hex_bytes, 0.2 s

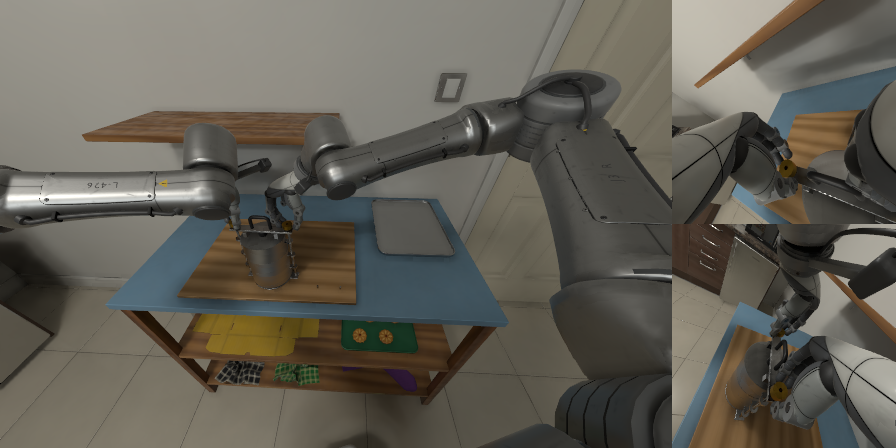R -119 342 438, 0 100 1, -90 0 43, 27, tips 15 29 134, 25 72 135, 7 72 136, -11 44 70. L -256 340 446, 1 100 0, 65 0 -76, 27, tips 15 -29 134, 26 -72 135, 7 -72 135, -11 -43 71. Base. Head -14 38. Camera 552, 0 62 79, 100 0 0

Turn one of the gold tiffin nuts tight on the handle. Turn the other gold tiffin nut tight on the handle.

8088027FD800800800BC98008008008008008008008008008008008007F88077FF8038037EEBC0800800800800800800800800800800800800800800800800800
